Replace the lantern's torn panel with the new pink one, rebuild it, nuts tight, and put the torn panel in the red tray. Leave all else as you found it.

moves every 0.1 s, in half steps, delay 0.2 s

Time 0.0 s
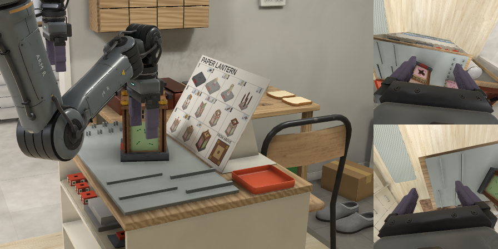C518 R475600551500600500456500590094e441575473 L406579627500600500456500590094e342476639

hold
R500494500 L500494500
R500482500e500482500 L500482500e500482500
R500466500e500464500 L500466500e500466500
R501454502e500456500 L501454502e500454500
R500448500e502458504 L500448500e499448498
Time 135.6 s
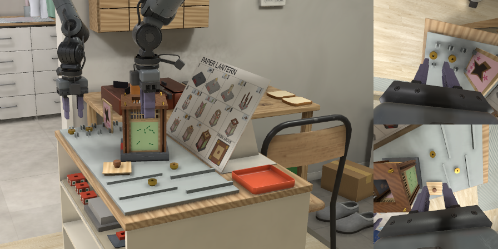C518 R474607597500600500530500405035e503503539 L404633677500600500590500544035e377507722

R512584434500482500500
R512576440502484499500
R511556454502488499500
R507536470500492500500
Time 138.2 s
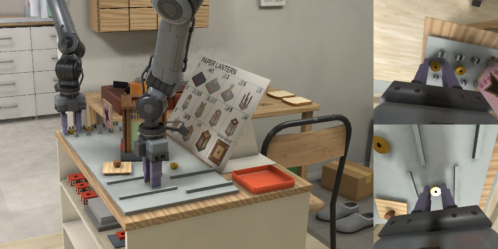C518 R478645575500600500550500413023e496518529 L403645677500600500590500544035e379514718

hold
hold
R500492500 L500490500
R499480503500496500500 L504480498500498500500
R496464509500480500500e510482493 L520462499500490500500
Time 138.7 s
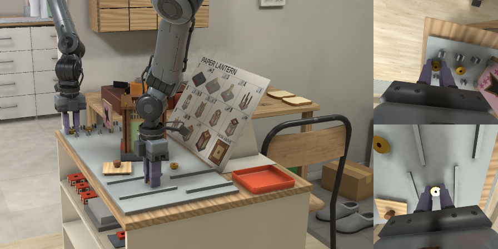C518 R478645575500600500550500413022e496518529 L403645677500600500590500544022e379514718

R491448518500460500500e514474497 L539446498500480500500
R488438530500436500500 L563434500501468502500
R484432539500416500500 L578428499501460502500e530476507
R480430541500406500500e520462535 L589424498500456500500e538476505
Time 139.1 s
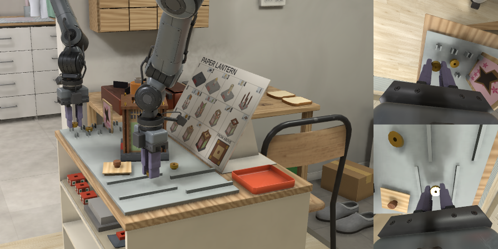C518 R477636578500600500568500426022e500512530 L408636676500600500584500554022e379509720

R478432540498404501500e515464535 L590424497500454500500e541478502
R478432540498402501500e516452550 L589424495500454500500e546480497
R479430544500402500500e514442560 L589424495501454502500e552480496
R479432544500404500500 L591428490501454502500e557486489
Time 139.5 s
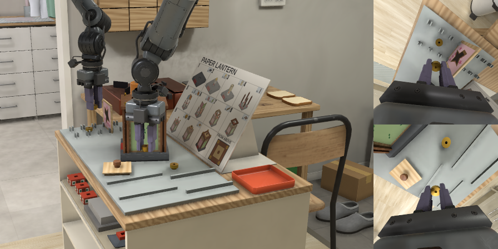C518 R473623586500600500598500480022e503505536 L425621676500600500565500576022e385505721

R479436542498404501500 L591436481500454500500e565488483
R475442548498404501500 L591450463500454500500
R470450556500402500500 L593462449500454500500
R469460563500402500500 L592470438500454500500
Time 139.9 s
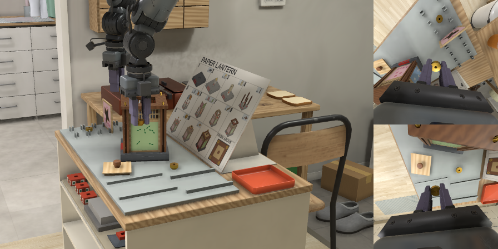C518 R468608595500600500586500552022e505493549 L445605674500600500535500594022e398502719

R466466566500404500500 L592472434500454500500e595488443
R466468566500408500500 L588474435500456500500e595476439
R469472563500414500500 L582476441500460500500e583472438
R477480547500436500500 L560482454500468500500e558480451
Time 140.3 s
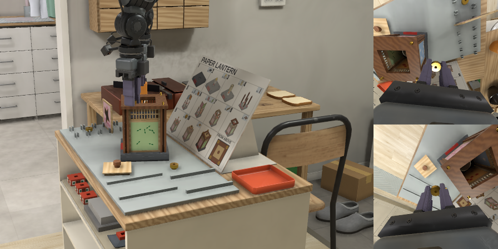C518 R461598609500600500528500596022e502483566 L465598661500600500500500600022e417502708

R486486530500460500500 L539488471500480500500
R491494513501480502500 L520496486499490498500
hold
R501500502500500500500
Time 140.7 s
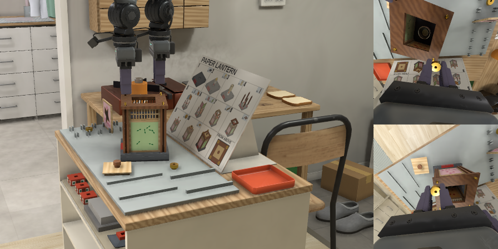C518 R456593619500600500478500598022e496477578 L479594651499600500476500597022e431498697

hold
R500500500
hold
hold
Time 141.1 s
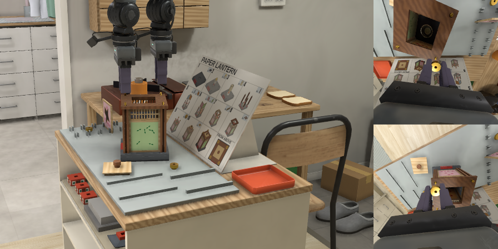C518 R456593620500600500476500597022e496477578 L480594650500600500475500597022e431498697

R500508500 L500508500
R500516500 L500516500
R498526501 L500526500
R498532501 L500530500
R500528500 L500526500
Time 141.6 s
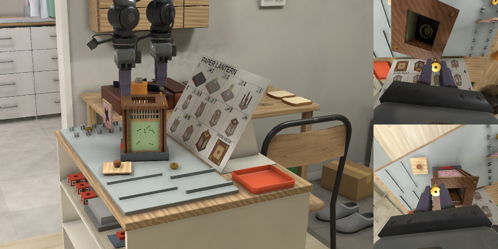C518 R456596620500600500476500597022e496478579 L480596650500600500475500597022e431499697

R502518499 L500518500
R500512500 L500512500
R500508500 L500508500
L500504500
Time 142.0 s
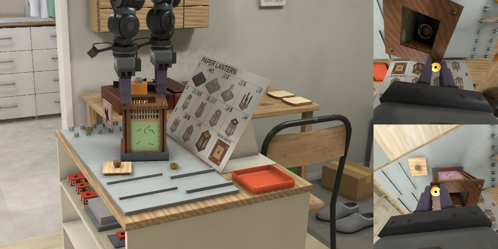C518 R456601620500600500476500597022e495483580 L480602650500600500475500597022e430502695

hold
hold
R500500500500530500500 L500502500502532499500
R500500500500564500500 L500502500502566499500e513480496
R500502500500590500500 L500502500501590502500
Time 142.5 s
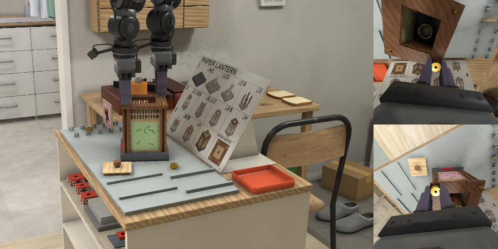C518 R456602620500600500479500598022e495484579 L480602650500600500478500598022e431502695

R500502500500606500500 L500502500500608500500
R500500500500614500500 L498502501500616500500e517468494
R500500500500618500500 L498502501502616499500
R500502500500618500500 L500502500502616499500
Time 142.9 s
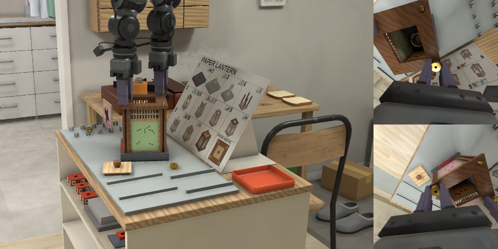C518 R456602620500600500548500588022e497492573 L480602650500600500548500587022e434495694

R500502500500616500500 L500502500500616500500e521462485
R498502501500616500500 L500502500500616500500
R498502501500616500500 L498502501502616499500
R498502501500616500500e496530484 L498502501502616499500
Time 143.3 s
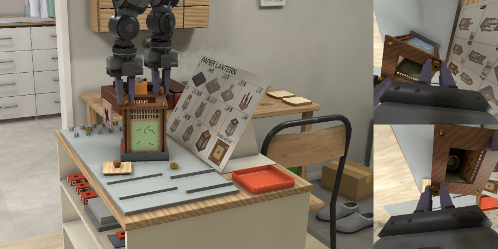C518 R456602620500600500596500528022e497498569 L480602650500600500596500529022e437489692

R500502500500618500500e498520487 L501502502500618500500e509484491
R500502500500616500500e499508494 L501502502500618500500e502500499
R500502500500616500500e500498500 L500502500500616500500e496506502
R498502501500618500500e500500500 L500502500502616499500e498504501
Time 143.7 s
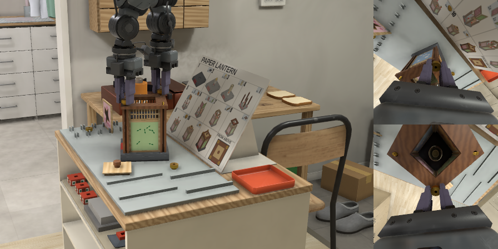C518 R456602620500600500576500435022e496505565 L480602650500600500576500435022e440484690

R498502501500616500500e500502500 L500502500500616500500e503498496
R498502501500616500500e499504498 L500502500500616500500e501498497
R500502500500616500500e500498500 L500502500500618500500e498504501
R500502500502616499500e500504496 L500502500500618500500e498502501
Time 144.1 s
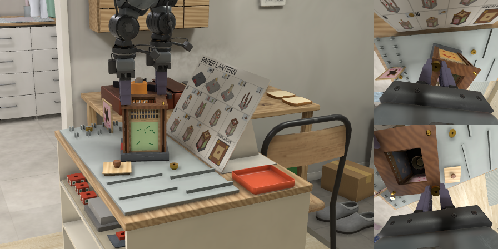C518 R456602620500600500508500400022e496505566 L480602650500600500509500400022e440484689

R500502500502618499500e500502500 L500502500500616500500e500502500
R498502501500618500500e500502500 L499502498500616500500e502500499
R500502500500616500500e499498503 L500502500500616500500e500502500
R500502500500616500500e501496502 L500502500500618500500e497500499
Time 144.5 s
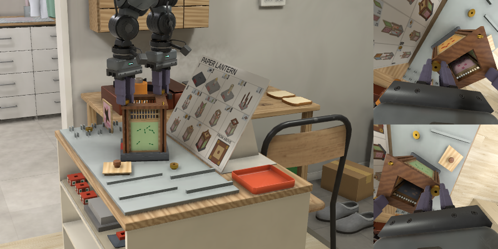C518 R456602619500600500428500431022e496505565 L480602650500600500428500430022e440484690

R500502500500614500500e500500500 L500502500500614500500e503496496
R500502500500598500500 L500502500500598500500
R500502500500576500513 L498502501502576499513
R500502500500544500500 L498502501502544499500
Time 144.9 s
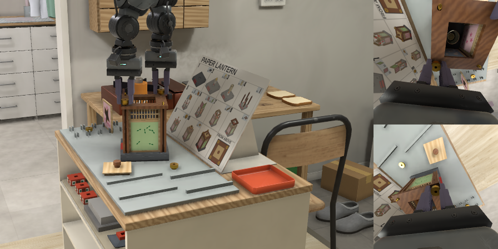C518 R456602620500600500401500511022e496505566 L480602650500600500401500511022e440483689

hold
L500502500
hold
hold
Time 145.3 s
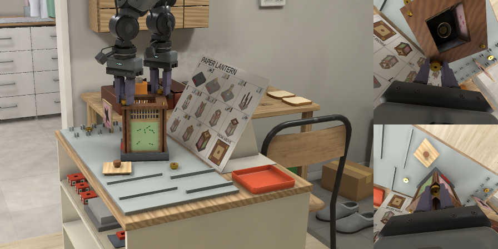C518 R456602620500600500411500546025e496508564 L480602650500600500411500546035e442481687

R500498500500494500500 L500498500500494500500
R500498500500470500500e504484507 L500500500500468500500
R500500500500438500500 L500500500500438500500
R500500500500410500500 L500500500500412500500
